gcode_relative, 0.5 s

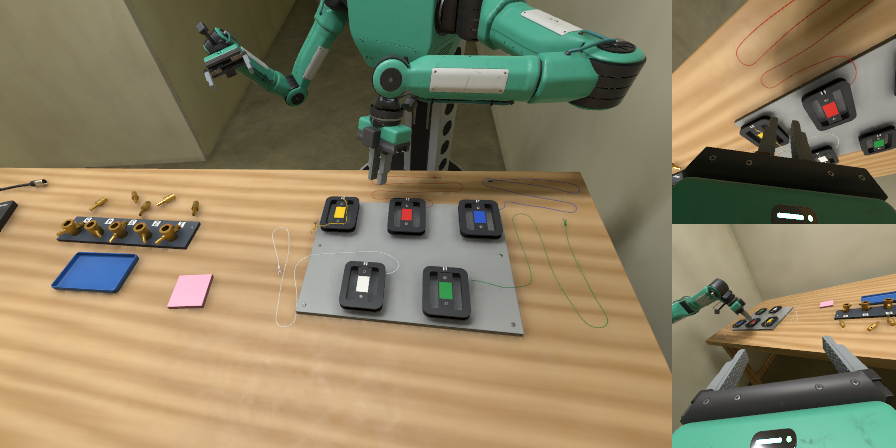R 574 -229 185, 39 91 -16, 90 -41 -14, 110. L 575 327 90, 31 5 -95, 9 99 9, 19. Camera 1005 723 586, -40 -55 -74, -71 70 -13

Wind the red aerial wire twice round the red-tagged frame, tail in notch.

T1 G91 G1 X0.0 Y-0.1 Z0.0
T2 G91 G1 X-24.3 Y-3.6 Z-10.4 A10.6 B6.0 C-36.8 S19.2
